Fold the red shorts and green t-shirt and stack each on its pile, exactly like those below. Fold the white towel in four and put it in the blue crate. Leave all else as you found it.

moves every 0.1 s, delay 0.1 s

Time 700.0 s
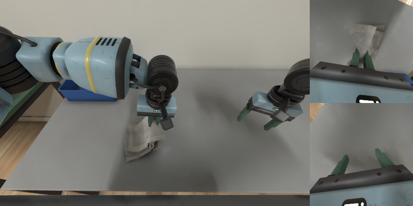C548 R595596310500600500409500541080e645537250 L502593307489599500401489499012e432525299 E500549

hold
hold
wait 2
L496494500500501499500
L492489500500501498500
L489486500
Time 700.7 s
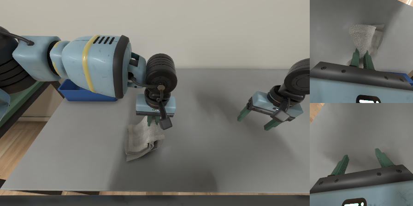C548 R595596310500600500409500541080e645537250 L501592306490599500401490499012e431525298 E500549

L489485500500500498500
L488483500500501498500
L487482501
L487482501500501498500
L487482501500501497500
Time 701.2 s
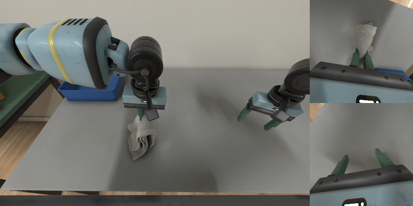C548 R595596310500600500409500541080e645537250 L494583307493600500400493500012e423521296 E500549

L487482500
L487482500499502498500
L487483502500505499500
L486483503500507501500
L486483504500509502500
